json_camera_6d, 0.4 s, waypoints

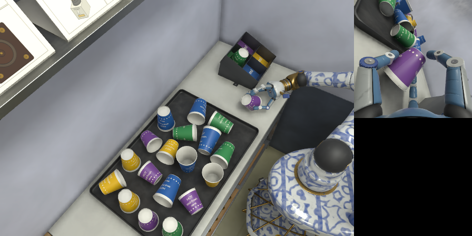R 343 -87 1277, -92 38 -7, -38 -92 4, 70, tips 0 -42 147, 35 21 146, -39 23 147. Base. Camera 1111, -7 -56 -83
{"arm": {"position": [0.343, -0.087, 1.277], "rotation": [0.055, -0.061, -0.997, -0.381, -0.924, 0.036], "gripper": 0.070, "thumb": [0.000, -0.042, 0.147], "index": [0.035, 0.021, 0.146], "middle": [-0.039, 0.023, 0.147]}, "base": [0.000, 0.000, 0.000]}

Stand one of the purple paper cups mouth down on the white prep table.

{"arm": {"position": [0.359, -0.085, 1.289], "rotation": [0.053, -0.060, -0.997, -0.381, -0.924, 0.036], "gripper": 0.068, "thumb": [0.000, -0.041, 0.147], "index": [0.036, 0.021, 0.146], "middle": [-0.038, 0.022, 0.146]}, "base": [0.000, 0.000, 0.000]}
